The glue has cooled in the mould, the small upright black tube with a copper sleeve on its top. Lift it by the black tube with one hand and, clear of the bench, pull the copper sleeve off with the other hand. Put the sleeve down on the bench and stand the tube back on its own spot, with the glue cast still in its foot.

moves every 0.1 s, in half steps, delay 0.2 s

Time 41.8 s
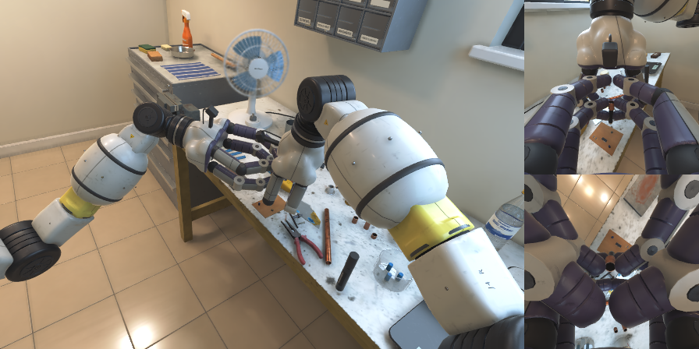C535 R527628406490596525529479593006t529484710i529515710m471510709r471490709e576578279 L516603404595517474471521407000t529512731i529490731m471483734r471517734e362663372

R507502498493496496500 L420526568493478493500t500492496i500513494m500521491r500479491e434550479
R507502496491494495500 L421528569493476493500t500498499i500505498m500513495r500487495e437552474
R508502494491494492500 L424528566493476493500t500504501i500496501m500505498r500495498e442548471
R508504494490492493500 L424530566493476493500t500506502i500493503m500502500r500498500e444546469
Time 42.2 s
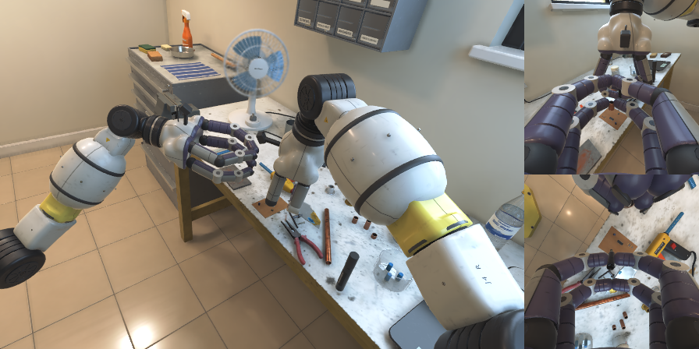C535 R529629405492597522526481595006t529484710i529515710m471510709r471490709e575577280 L500606416598514486483519403000t529511731i529491731m471483734r471517734e350672370

R511504494490492493500 L423530570493474493500r500497499e447544466
R511504494490492493500 L426528567493474493500t500493497i500509496m500515494r500485494e452542466
R513504493490492490500 L427528566493474493500t500480491i500527486m500530485r500470485e455538466
R511506494490492490500 L426528567493474493500t500474487i500536480m500540479r500461479e459536464
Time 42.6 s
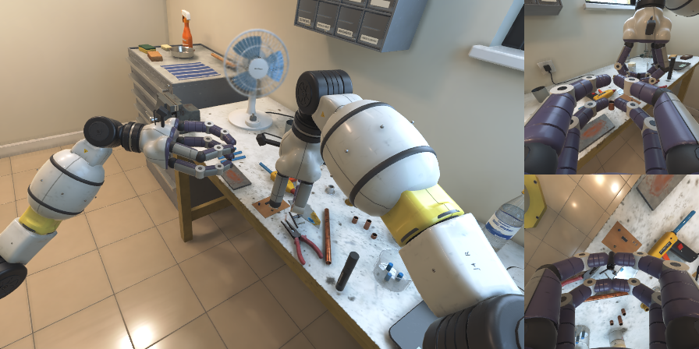C535 R531629404495599515520486597006t529484710i529515710m471510709r471490709e572575283 L484612431600509503502514401005t529516733i529485733m471482735r471518735e338681364

R510506495488492492500 L426526567493474493500t500480490i500529484m500536481r500464481e465532464
R511508494488492492500 L426528567493474493500t500487494i500521490m500529487r500471487e471532464
R510510495490492493500 L427530569493474493500t500493496i500513494m500521491r500479491e475530465
R508512494491494492500 L433532571493474493500t500499499i500505498m500513495r500487495e482528464
